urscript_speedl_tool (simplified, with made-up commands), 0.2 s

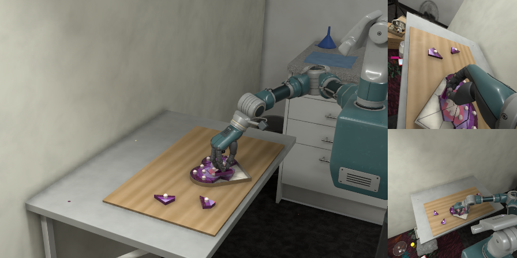R 115 782 1450, 1 100 1, -90 1 -44, 5, tips 15 35 124, 24 54 125, 7 57 125, -10 43 56, -22 42 51. Base. Camera 849, 1 41 91, 100 -2 0

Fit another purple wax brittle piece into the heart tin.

speedl(in_tool([0.033, 0.034, 0.041, 0.02, 0.01, -0.03]), a=5)
rq_move(255)
set_thumb([0.000, 0.000, 0.000])
set_index([0.000, 0.000, 0.000])
set_middle([0.000, 0.000, 0.000])
set_ring([0.000, 0.000, 0.000])
set_little([0.000, 0.000, 0.000])
set_base([0.000, 0.000, 0.00])
